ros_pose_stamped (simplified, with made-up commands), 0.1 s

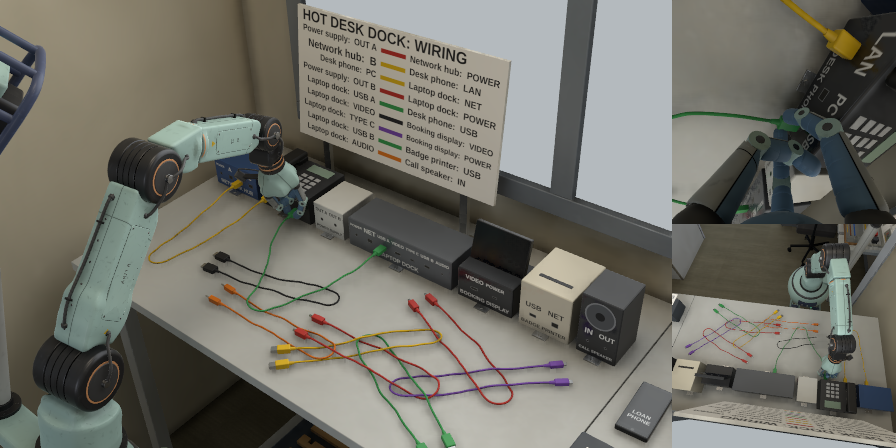R 621 91 46, 26 2 -97, 96 -9 26, 21, tips 0 28 102, 12 0 147, -15 3 148. Base. Camera -504 -1129 1179, 59 56 -58, 65 -75 -7
pose: {position: {x: 0.6210, y: 0.0913, z: 0.0464}, orientation: {x: 0.731, y: 0.670, z: 0.102, w: 0.082}}
gripper: {position: 0.0210}
thumb: {thumb_x: 0.0000, thumb_y: 0.0285, thumb_z: 0.1022}
index: {index_x: 0.0121, index_y: 0.0003, index_z: 0.1471}
middle: {middle_x: -0.0146, middle_y: 0.0031, middle_z: 0.1481}
base: {forward: 0.0000, left: 0.0000, turn_left: 0.000}

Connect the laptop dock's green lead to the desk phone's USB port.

pose: {position: {x: 0.6238, y: 0.0930, z: 0.0466}, orientation: {x: 0.748, y: 0.650, z: 0.103, w: 0.087}}
gripper: {position: 0.0181}
thumb: {thumb_x: 0.0000, thumb_y: 0.0284, thumb_z: 0.1017}
index: {index_x: -0.0121, index_y: 0.0025, index_z: 0.1359}
middle: {middle_x: 0.0106, middle_y: 0.0027, middle_z: 0.1364}
base: {forward: 0.0001, left: 0.0000, turn_left: 0.000}
